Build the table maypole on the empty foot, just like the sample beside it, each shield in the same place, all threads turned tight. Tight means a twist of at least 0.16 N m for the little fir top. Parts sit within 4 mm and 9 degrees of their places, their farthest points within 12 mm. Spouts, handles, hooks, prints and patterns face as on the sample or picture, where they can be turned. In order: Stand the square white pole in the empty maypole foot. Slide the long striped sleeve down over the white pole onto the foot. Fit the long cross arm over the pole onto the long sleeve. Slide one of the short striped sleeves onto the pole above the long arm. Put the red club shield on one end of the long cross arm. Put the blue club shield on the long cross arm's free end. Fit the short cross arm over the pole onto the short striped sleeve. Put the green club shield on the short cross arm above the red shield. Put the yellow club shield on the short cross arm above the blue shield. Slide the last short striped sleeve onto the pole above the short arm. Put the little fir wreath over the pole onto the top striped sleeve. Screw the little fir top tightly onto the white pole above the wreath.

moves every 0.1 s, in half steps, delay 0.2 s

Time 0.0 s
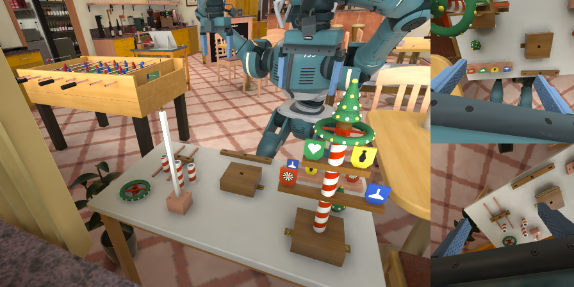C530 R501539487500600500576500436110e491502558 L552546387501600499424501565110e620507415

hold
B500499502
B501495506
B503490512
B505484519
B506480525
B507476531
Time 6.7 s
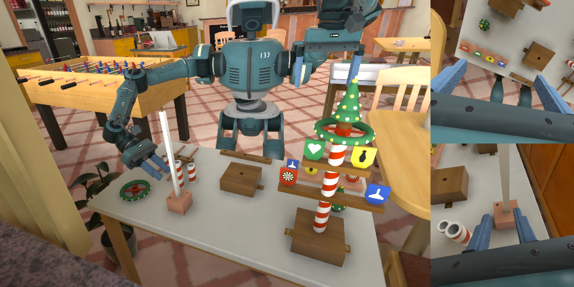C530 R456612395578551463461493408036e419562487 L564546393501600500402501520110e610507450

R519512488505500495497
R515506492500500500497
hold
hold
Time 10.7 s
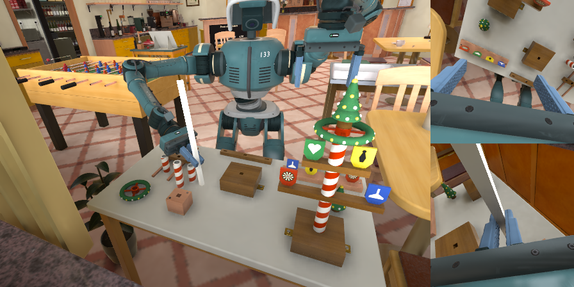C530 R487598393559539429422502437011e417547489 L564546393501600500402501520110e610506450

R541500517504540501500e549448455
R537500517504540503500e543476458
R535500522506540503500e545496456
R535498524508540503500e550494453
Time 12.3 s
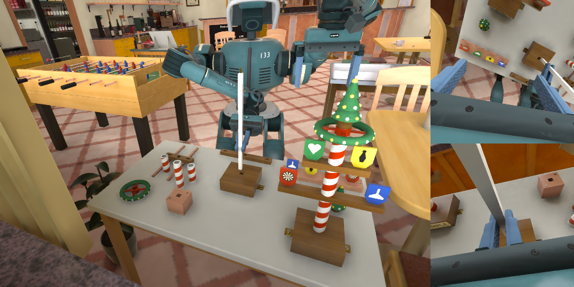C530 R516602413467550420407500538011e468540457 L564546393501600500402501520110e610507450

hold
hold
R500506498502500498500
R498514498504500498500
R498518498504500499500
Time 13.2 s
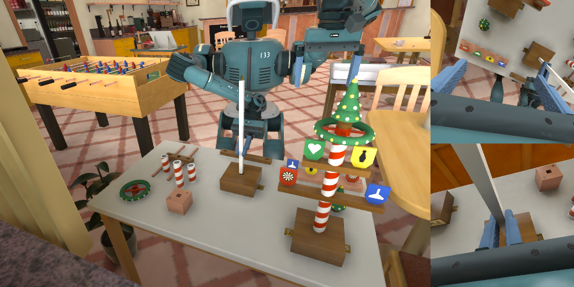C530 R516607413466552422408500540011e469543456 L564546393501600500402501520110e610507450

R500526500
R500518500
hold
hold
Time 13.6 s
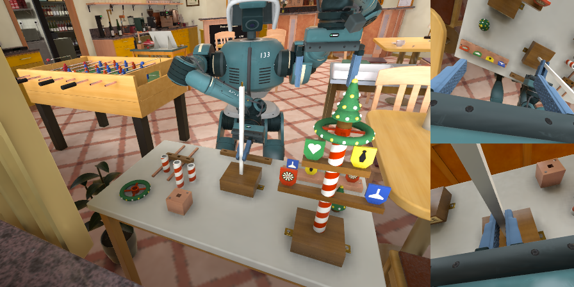C530 R516612413466552422408500540011e470546455 L564546393501600500402501520110e610507450

hold
R498516498
R498526500
R500530500
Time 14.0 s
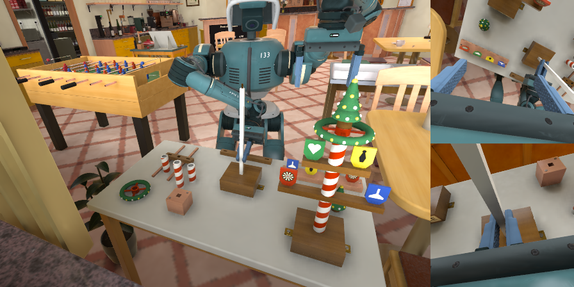C530 R516613413466552422408500539011e470546455 L564546393501600500402501520110e610507450

R500528500
R500512500
R498504498
R498502498
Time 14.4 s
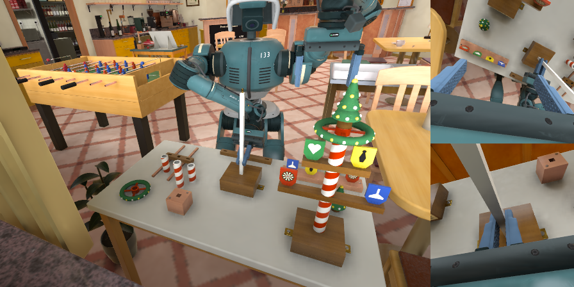C530 R516616413466551421408500540011e471549455 L564545394501600499402501520110e610507450

hold
hold
R500502500502500500515
hold
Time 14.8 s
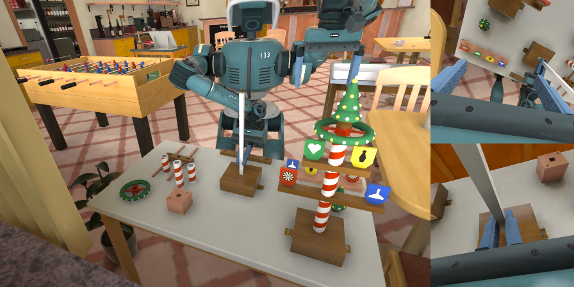C530 R516616413466552422408500539011e470548455 L564546393501600500402501520110e610507450

R500500500500500500500
hold
R503498508
R509496521
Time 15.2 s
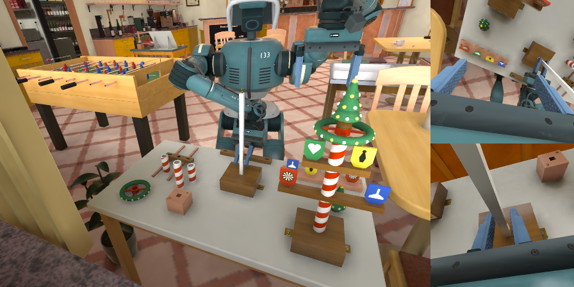C530 R516616413466553422408500539026e470548455 L564546393501600500402501520110e610507450

R512492533
R515492538500502500500
R499490540500506500503
R471490540502514500500
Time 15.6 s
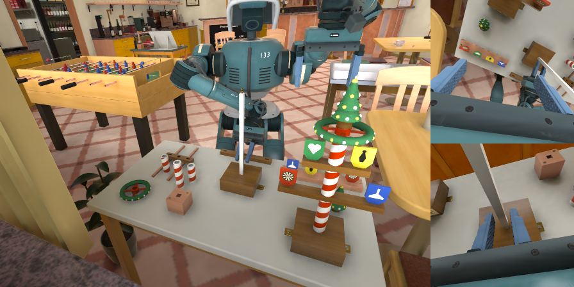C530 R518615419466553422408500540026e472549455 L564546393501600500402501520110e610507450

R438488536504522498506e467486506
R412486534506530497500e459464511
R400488525504532498509e446464515
R399494513504532498500e436480518
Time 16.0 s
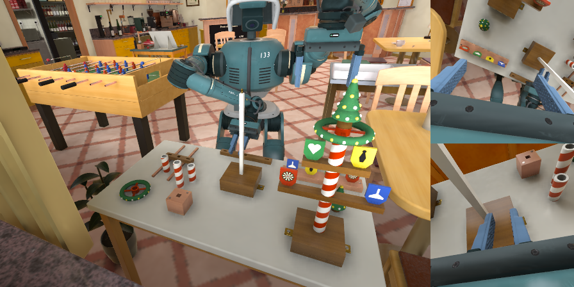C530 R507612427456555429415500553032e467545456 L564546393501600500402501520110e610507450

R401496497504532498503e432490523
R400494479504532498500e431488527
R403488466505534495503
R402478460503536496500
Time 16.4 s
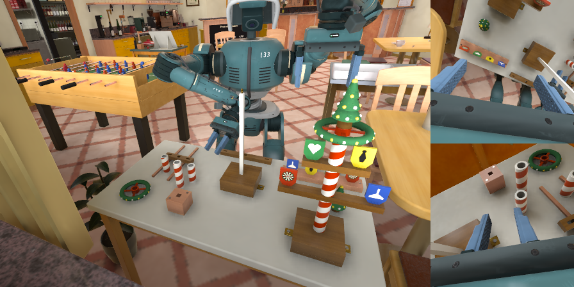C530 R486611427442558442429500571038e453542461 L564546393501600500402501520110e610507450

R412478463503532496503
R423484466503528496500
R442496473502520498500
R466508484500512500500
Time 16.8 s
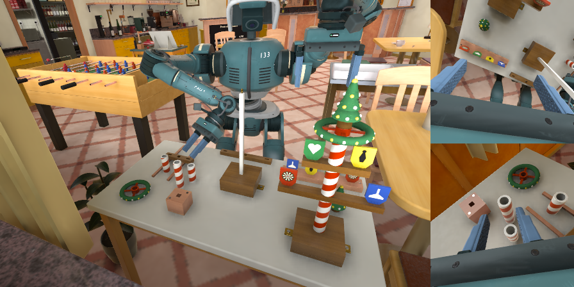C530 R467607419433562459448500585044e442540467 L564546393501600500402501520110e610507450

R485512494
hold
hold
hold
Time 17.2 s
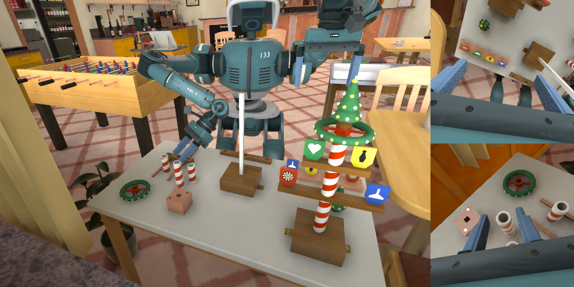C530 R462608417431562463453500588044e441541467 L564546393501600500402501520110e610507450

R498510498
R496522497
R491532495
R489536493
R491532493
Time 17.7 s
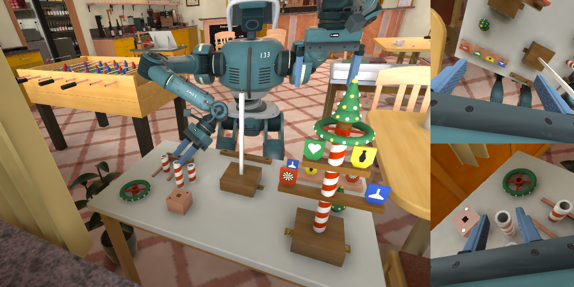C530 R461612416431562463453500588044e441543467 L564546393501600500402501520110e610507450

R494526497
R496512499
R498504500
hold
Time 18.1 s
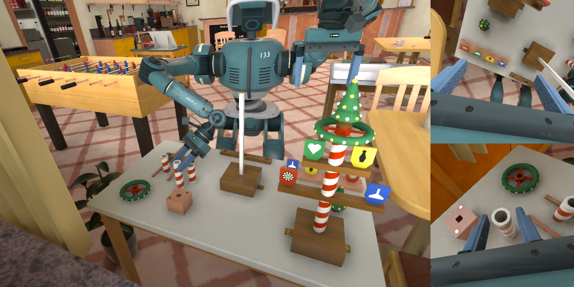C530 R460617415431562463453500588044e441546466 L564546393501600500402501520110e610507450

R500500500500500500478
hold
hold
hold
hold
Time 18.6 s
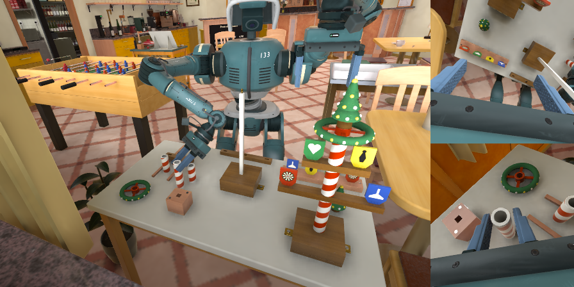C530 R460617415431562462453500588028e441546466 L564546393501600500402501520110e610507450

hold
R500500500500500500494
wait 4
R500482500e500484502
R502462500e497470506
R505440495500494500500
R511430489500486500500
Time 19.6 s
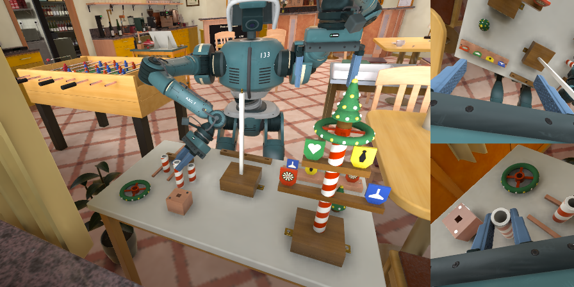C530 R460615415431562462452500588027e440543467 L564546393501600500402501520110e610507450

R518422480500476500500
R525420475500466500500
R529424472500462500500
R531426474500460500500
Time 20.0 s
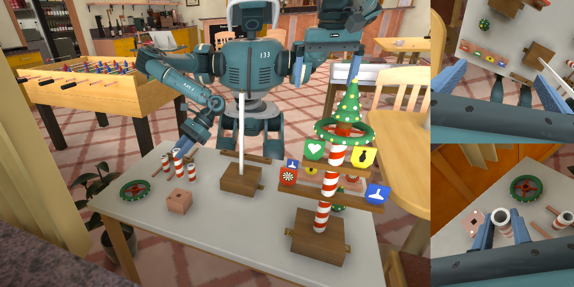C530 R463600412437562454441500581027e437534471 L564546393501600500402501520110e610507450

R531426476500460500500
R534424481500460500500e482460535
R536424485500460500500e483462537
R539422489500460500500
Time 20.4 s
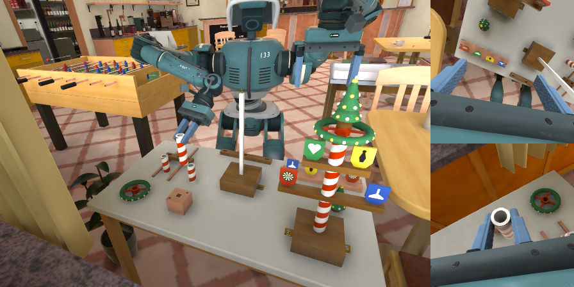C530 R469584407453562437420500561027e433526478 L564546393501600500402501520110e610507450

R539422493500460500500
R540418497500462498500
R542418501500462498500
R545420502500460500500
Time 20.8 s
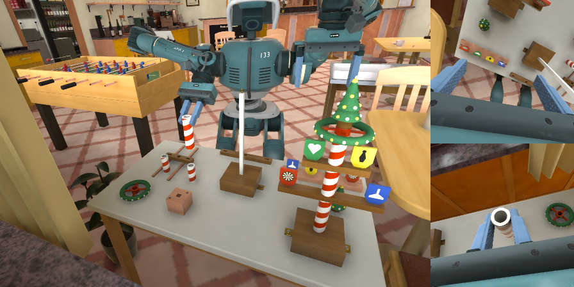C530 R478567405473562426406500535027e430520486 L564546393501600500402501520110e610507450

R547424504500460500500
R547428506498460500500e493484523
R547434508498460500500e496486519
R550438510500460500500
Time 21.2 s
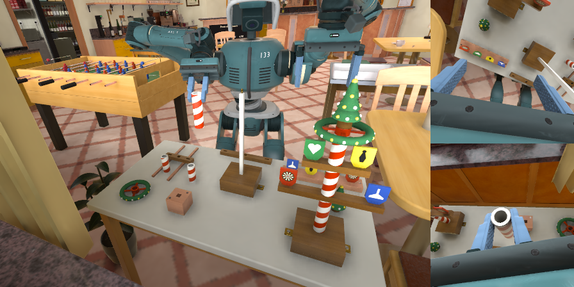C530 R487551406495562421400501507027e427517491 L564546393501600500402501520110e610507450

R554444511500460500500
R554450513500460500500
R554456515500460500500
R554460515500462500500
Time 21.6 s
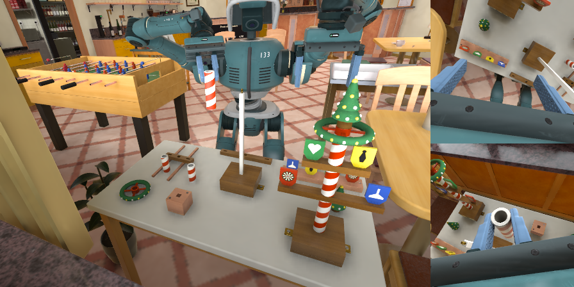C530 R498538408518561423403501478027e427515493 L564546393501600500402501520110e610507450

R557462517500460500500
R557466517500460500500
R553472517500464500500
R546480516500468500500e512502484
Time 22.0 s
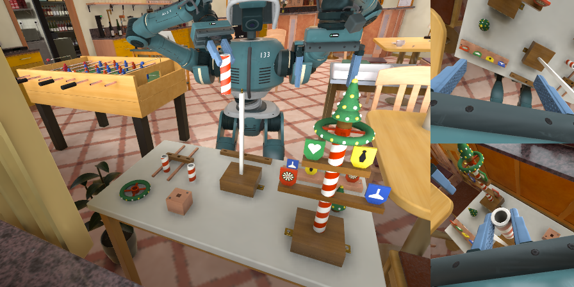C530 R510529412539561431413500451027e429516490 L564546393501600500402501520110e610507450

R534494512500476500500
R519504506500486498500
hold
hold
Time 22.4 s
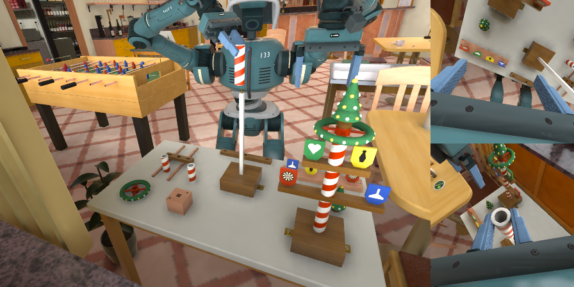C530 R518526415552561440425500434027e431517487 L564546393501600500402501520110e610507450

hold
R500514500
R502524500498502500500
R502528500
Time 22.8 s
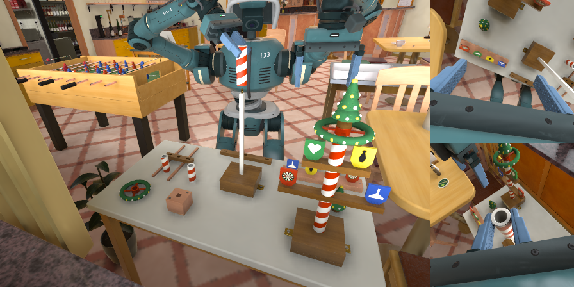C530 R519526415554560441426501433027e430518487 L564546393501600500402501520110e610507450

R500524500
R498522500
R498518500
R500510500
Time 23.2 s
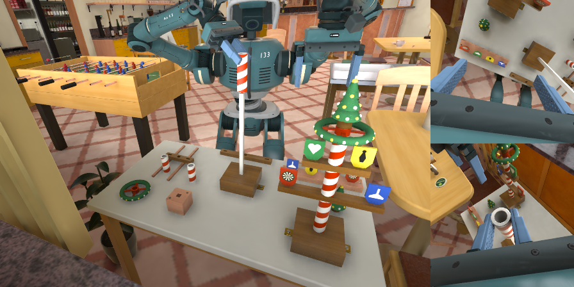C530 R519532415553560440425500434027e429520487 L564546393501600500402501520110e610507450

hold
hold
R500518500
R500538500e494508501
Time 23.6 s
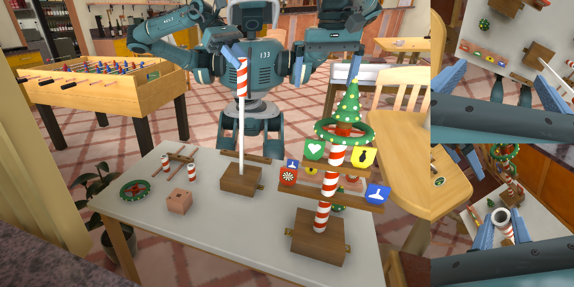C530 R519534415553560440425500434027e429521486 L564546393501600500402501520110e610507450

R500562498e490514501
R500576500
R498586500
R498586500
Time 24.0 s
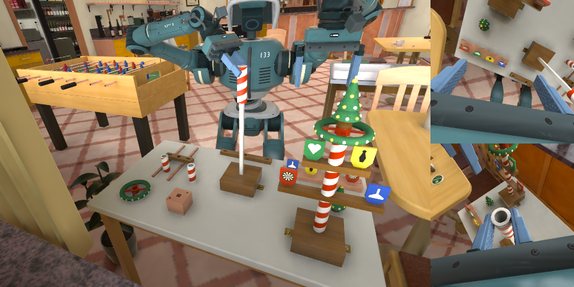C530 R519544414553560440425500434027e427524486 L564546393501600500402501520110e610507450

R500586500e493528493
R500586500
R500586500
R500588500
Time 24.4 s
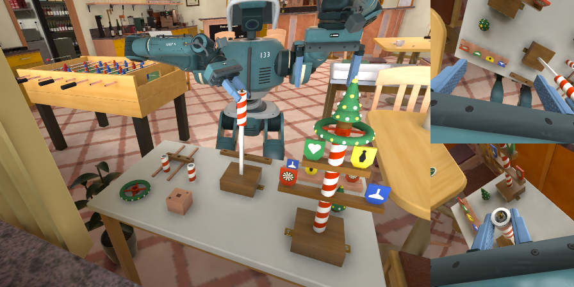C530 R519562414553560440425500434027e425531485 L564546393501600500402501520110e610507450

R500588500
R500586500
R500586500
R500588500
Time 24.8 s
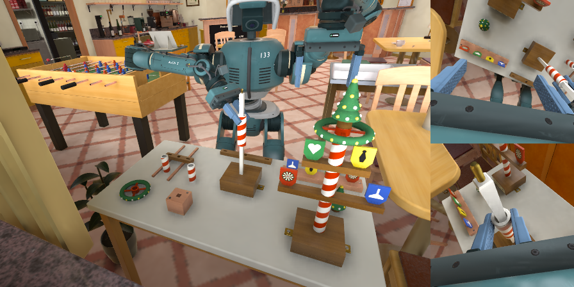C530 R519581414553560440425500434027e424540482 L564546393501600500402501520110e610507450

R500586500
R498578500
R498560500
R500538502
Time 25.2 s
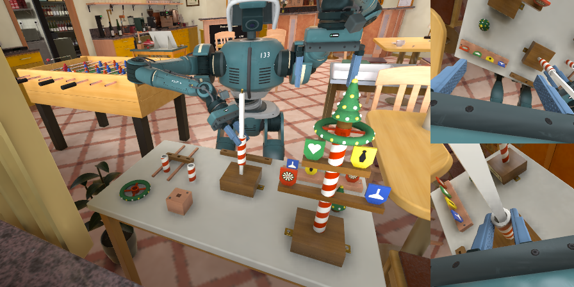C530 R519599414553560440425500434027e424552480 L564546393501600500402501520110e610507450

R500518500
R500506500
hold
hold
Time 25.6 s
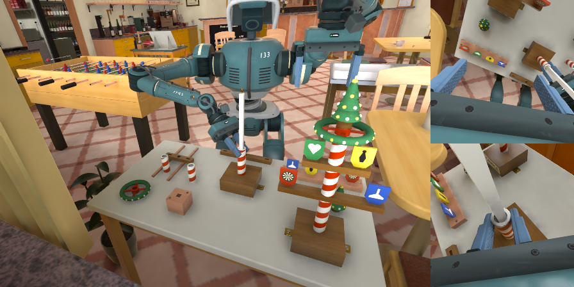C530 R519606414553560440425500434027e424556479 L564546393501600500402501520110e610507450

R500500500
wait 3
R500500500500500500510
R500502500500500500509
hold
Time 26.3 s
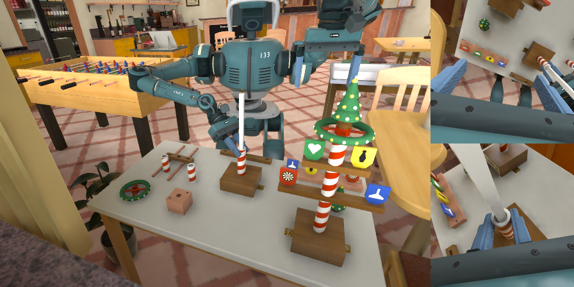C530 R519606414553560440425500434028e424556479 L564546393501600500402501520110e610507450

R500502500
R500502500500502500500
R500500498500506500500
R500500500500514500500
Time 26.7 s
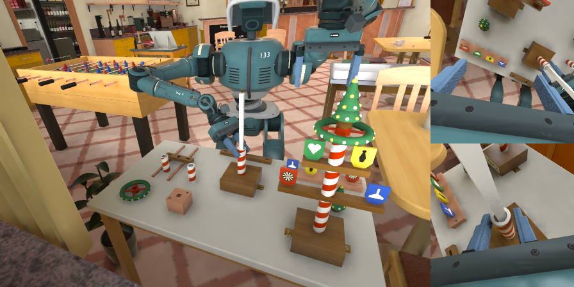C530 R519606414552560440425500434036e424556479 L564546393501600500402501520110e610507450

R498500500500524500500
R498500498500530500500
R498498496500534500500
R498500498500536500500
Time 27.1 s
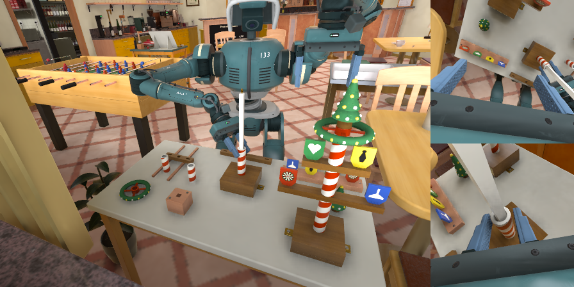C530 R518606414543561433415500447036e426560478 L564546393501600500402501520110e610507450

R498500500500538500500
R498500500500536500500
R498500500500536500500
R498500498500536502500
